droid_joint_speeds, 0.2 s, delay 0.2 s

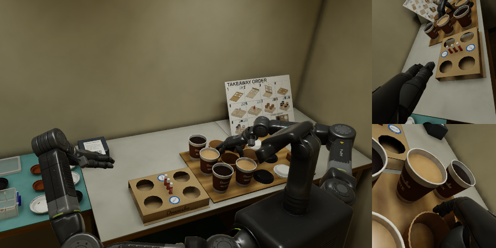R joints 109 60 -106 101 93 -47 4, 542 -246 54, 0 0 -100, 80 60 0, 96, tips 15 -11 123, 24 104 125, 6 105 125, -10 41 66, -22 39 60. L joints 98 63 -59 71 111 -98 -47, 501 398 220, 0 0 -100, -43 90 0, 30, tips 56 -104 75, 26 -143 96, 4 -153 102, -18 -145 97, -40 -123 85. Torso joints 222. Base. Camera -311 611 933, 70 -49 -51, -54 -84 7

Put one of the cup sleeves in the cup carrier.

[0.00, 0.00, 0.00, 0.00, 0.00, 0.00, 0.00, 0.24, 0.000, -0.004, 0.001, 0.000, 0.000, 0.003, 0.000, -0.003, 0.000, 0.000, 0.000, 0.000, 0.000, 0.000, 0.000, 0.00, 0.00, 0.00, 0.00, 0.00, 0.00, 0.00, 0.70, 0.000, 0.000, 0.000, 0.000, 0.000, 0.000, 0.000, 0.000, 0.000, 0.000, 0.000, 0.000, 0.000, 0.000, 0.000, 0.000, 0.000, 0.000, 0.00]
